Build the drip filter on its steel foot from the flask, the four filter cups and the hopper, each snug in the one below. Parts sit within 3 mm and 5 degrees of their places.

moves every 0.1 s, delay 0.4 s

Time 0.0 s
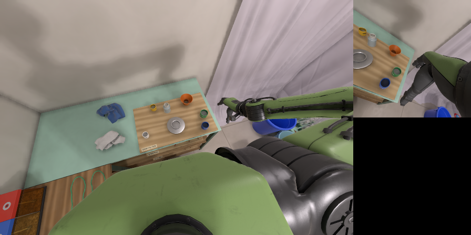C564 R567645326500600500477500597096t515488623i521606624m504606625r487607622e620544279

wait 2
Ri501500500r500489501
Ri502500500m501500500r500458494
Rm502500500r502436467
Rm502500500r503448447
Ri501500500r502476456
Rr501496478
Rr500499493
Rt500501500i500499500m500499500r500500495
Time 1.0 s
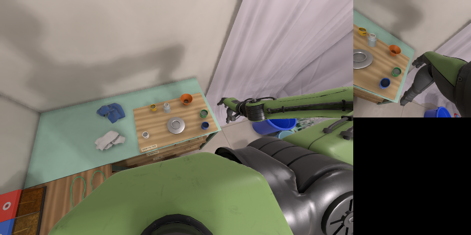C564 R567645326500600500477500597096t515488623i523605624m505606625r488551604e620544279

R500500501500501501500t500509501i500488501m500491500
R500500501501503503500t500511501i500485501m500488500
R501500502502506506500t500515501i500487500m500488500
R502500504503509509500t500511500i500496500m500489500
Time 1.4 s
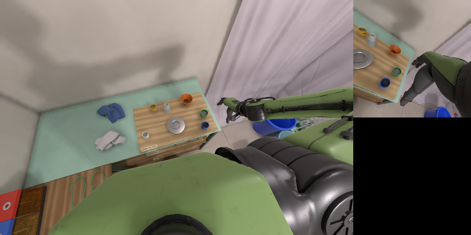C564 R567645326500600500477500597096t515488623i524605624m506606625r490539569e620544279

R502501505504511511500t500506500i500497500m500495500
R501501506504512512500i500499500m501500500
R500502507504512513500t500501500i500498500m500498500
R500503508504513513500
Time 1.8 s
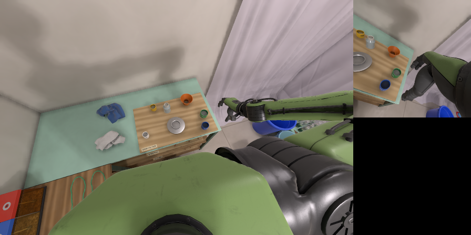C564 R567645327494600502484497599076t515501624i524590625m506594625r490540566e622549272

R500503509504513513500m500497500
R500503511504512513500
R500503512505512513500
R500504513505512513500
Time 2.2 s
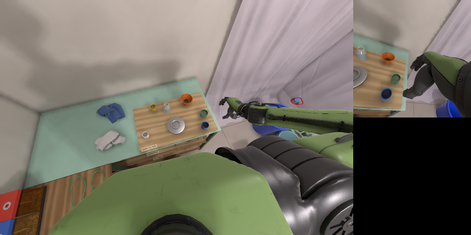C564 R567645331477597510502490599069t515505624i523588625m506590625r490540566e624562259

R500504514505512513500
R501504516504513513500
R501505518504513513500
R501505520504513513500
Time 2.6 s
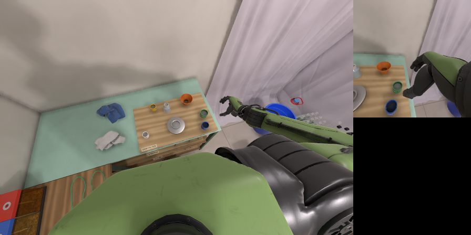C564 R566647336461590522523487596067t515506624i523588625m506588625r490540566e621576249

R500505522504513512500
R499505524504513512500
R499505525504512512500
R498505526503512512500
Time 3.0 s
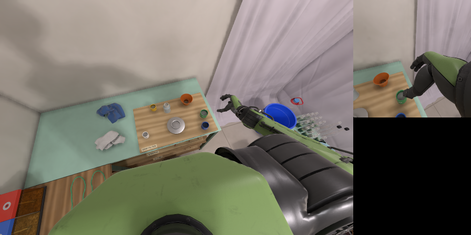C564 R566648343450579535543488589067t515506624i523588625m506588625r490540566e614591244

R497504525503511511500
R496503523502509509500
R497502519501507507500
R498501514501505505500
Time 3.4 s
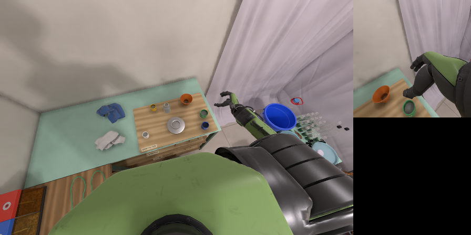C564 R566650354444567549561493579067t515506624i523588625m506588625r490540566e603605244

R498500508
R499499504500501501500
hold
hold
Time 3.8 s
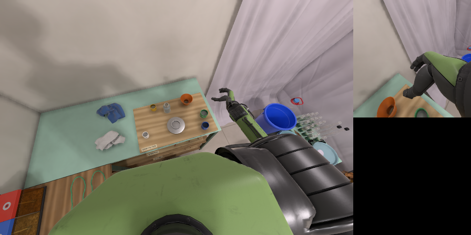C564 R565651363443558558571499571067t515506624i523588625m506588625r490540566e595612248

hold
B498500504
B492500515
R500500499 B485500530
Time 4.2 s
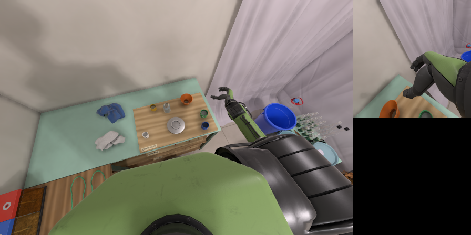C564 R564651364443557559572500569067t515506624i523588625m506588625r490540566e594613249

R499499498 B478499545
B471498558
R498499499 B466498566
B464498570
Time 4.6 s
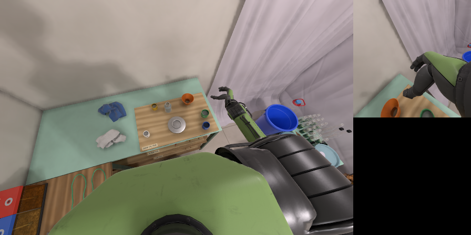C565 R564651364443557559572500569067t515506624i523588625m506588625r490540566e594613248

B463498572
B463497572
R500500501 B465498569
B470498560
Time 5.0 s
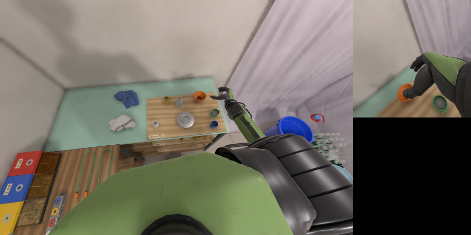C564 R564651364443557559572500569067t515506624i523588625m506588625r490540566e594613249

B475498550
R501501501 B481499538
B488499522
R502500500
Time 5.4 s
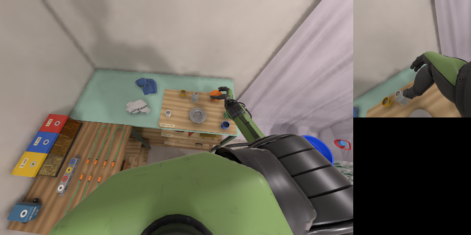C564 R564651365443557559572500569067t515506624i523588625m506588625r490540566e593614249

hold
hold
hold
hold
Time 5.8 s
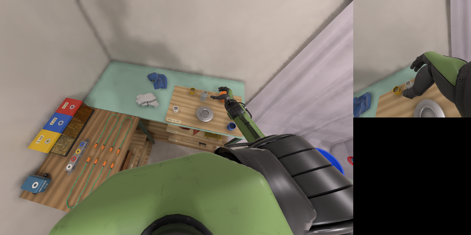C564 R564650365443557559572500569067t515506624i523588625m506588625r490540566e594613249

hold
hold
hold
hold
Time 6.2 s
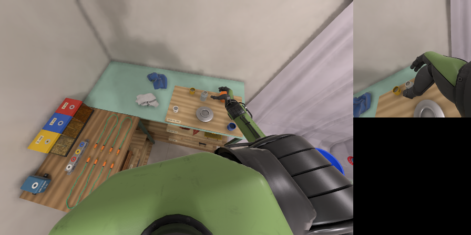C564 R564651364443557559572500569067t515506624i523588625m506588625r490540566e594613248

R500502500
R500507500e500507500
R500513500e501514500
R500519500e500520500
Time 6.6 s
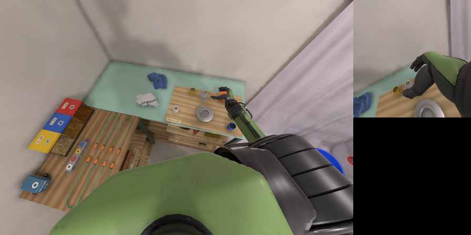C564 R564651364443557559572500569067t515506624i523588625m506588625r490540566e594613248

R500524500e498522500
R500525500e497523500
R499522500e499522500
R499521500e500521500
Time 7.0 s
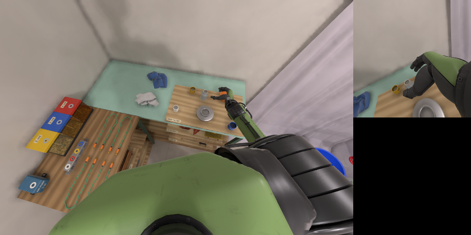C564 R564651364443557559572500569067t515506624i523588625m506588625r490540566e594613249

R500521500e500521500
R500521500e500521500
R500519500e501520500
R500519500e501520500
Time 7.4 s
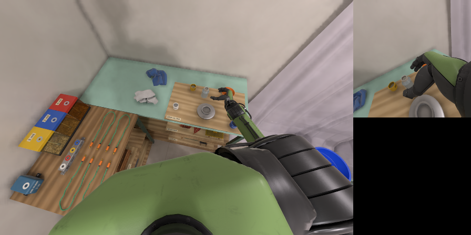C564 R564652364443557559572500569067t515506624i523588625m506588625r490540566e593614248

R500519500e501520500
R500520500e500521500
R500520500e500521500
R500519500e501520500
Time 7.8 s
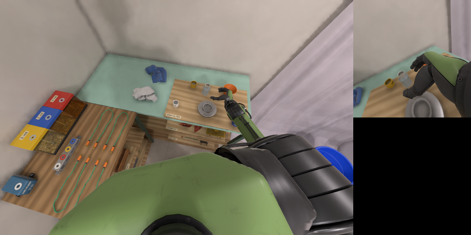C564 R564652364443557559572500569067t515506624i523588625m506588625r490540566e593614248

R499514500e504517500
Re503510500
R500501500
hold
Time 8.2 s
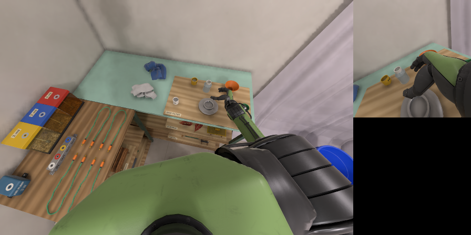C564 R564652364443557559572500569067t515506624i523588625m506588625r490540566e593614248

hold
hold
R500502506500501500500
R500503513500503500500
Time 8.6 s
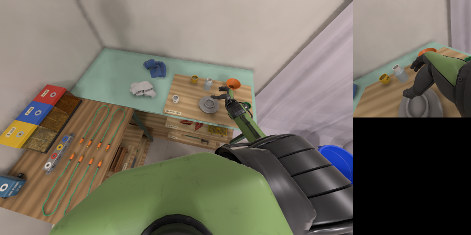C564 R564650364443557559572500569067t515506624i523588625m506588625r490540566e594613249

R502504522500505500500
R503506530500506500500
R502508535500505500500
R501509535500504499500
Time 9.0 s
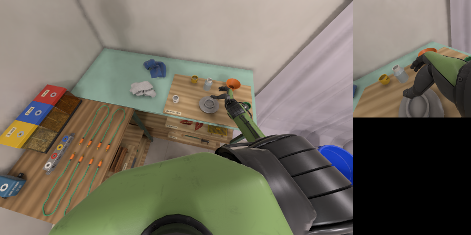C564 R564651367444557560573500568067t515506624i523588625m506588625r490540566e592615251

R499509529500503499500
R497509521
R497507514500501500500
R497504508
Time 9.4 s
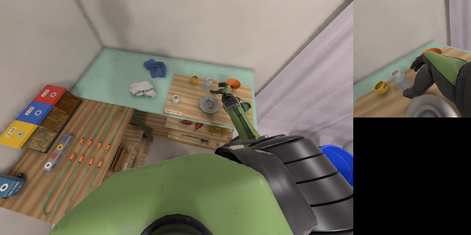C564 R565654381449557564578500563067t515506624i523588625m506588625r490540566e582619262

R499502504
hold
hold
hold
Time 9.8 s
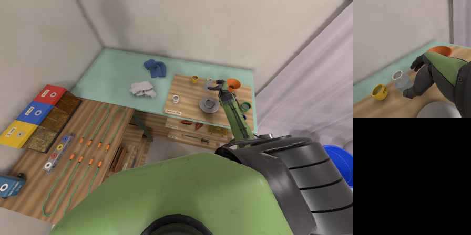C564 R564658387450557565579500561067t515506624i523588625m506588625r490540566e576621268

hold
R496503503500500500500
R492507508500499500500
R489510512
R488511514500499500500
R490510511500499500500
